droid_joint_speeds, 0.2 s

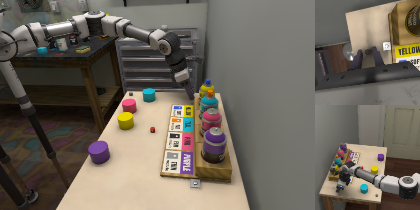R joints -36 94 101 78 97 62 -37, 927 -41 867, 38 -6 -92, -15 -99 0, 30. Torso joints 627. Camera 766 -722 1248, 3 85 -52, 100 -6 -6

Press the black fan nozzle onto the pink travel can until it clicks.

[-0.01, 0.00, 0.00, 0.01, 0.00, 0.00, 0.00, 1.00, 0.000]
